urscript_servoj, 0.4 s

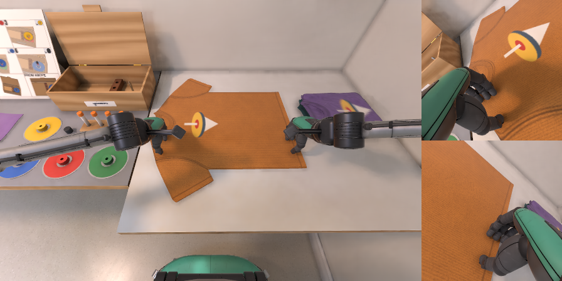R joints -53 119 29 121 32 -41 91, 482 -259 17, 4 0 -100, 100 0 4, 35, tips 15 20 125, 21 70 126, 4 71 126, -12 71 122, -28 73 109. L joints 67 57 -84 122 28 -68 75, 480 155 17, 4 0 -100, -100 0 -4, 35, tips 14 -20 125, 21 -71 125, 4 -71 125, -12 -71 122, -27 -73 109. Torso joints 235. Base. Head 0 45. Camera 136 0 479, 61 0 -79, 0 -100 0
servoj([-0.9215, 2.0804, 0.5028, 2.1117, 0.5611, -0.7099, 1.5962]) # right
rq_move(162) # right
set_thumb([0.015, 0.020, 0.125]) # right
set_index([0.021, 0.070, 0.126]) # right
set_middle([0.004, 0.071, 0.126]) # right
set_ring([-0.012, 0.071, 0.122]) # right
set_little([-0.028, 0.073, 0.109]) # right
servoj([1.1756, 1.0005, -1.4582, 2.1209, 0.4895, -1.1948, 1.3123]) # left
rq_move(161) # left
set_thumb([0.014, -0.020, 0.125]) # left
set_index([0.021, -0.071, 0.125]) # left
set_middle([0.004, -0.071, 0.125]) # left
set_ring([-0.012, -0.071, 0.122]) # left
set_little([-0.027, -0.073, 0.109]) # left
set_torso([0.235])
set_base([0.000, 0.000, 0.0000])
set_head([-0.0014, 0.7803])

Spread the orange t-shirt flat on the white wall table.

servoj([-0.9349, 2.0825, 0.5083, 2.1073, 0.5446, -0.7109, 1.6087]) # right
rq_move(204) # right
set_thumb([0.015, 0.027, 0.125]) # right
set_index([0.021, 0.060, 0.126]) # right
set_middle([0.004, 0.061, 0.126]) # right
set_ring([-0.012, 0.063, 0.122]) # right
set_little([-0.028, 0.065, 0.109]) # right
servoj([1.1714, 0.9991, -1.4615, 2.1159, 0.4795, -1.1895, 1.3158]) # left
rq_move(198) # left
set_thumb([0.015, -0.027, 0.125]) # left
set_index([0.021, -0.063, 0.125]) # left
set_middle([0.004, -0.063, 0.125]) # left
set_ring([-0.012, -0.063, 0.122]) # left
set_little([-0.028, -0.065, 0.109]) # left
set_head([-0.0033, 0.7793])
